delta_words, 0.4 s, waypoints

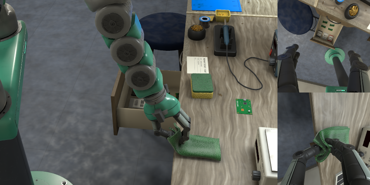R 92 760 760, 41 91 -5, 90 -41 -12, 0, tips 0 -7 143, 12 10 145, -12 10 145. L 40 575 1461, 0 100 0, 19 0 -98, 126, tips 0 75 145, 12 -74 147, -12 -74 147. Camera 1553, -1 62 78, 100 2 0

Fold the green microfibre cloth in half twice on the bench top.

R right 21 up 12 near 4 tipaway 2 tipleft 15t500515492i500487495m500487495 L right 0
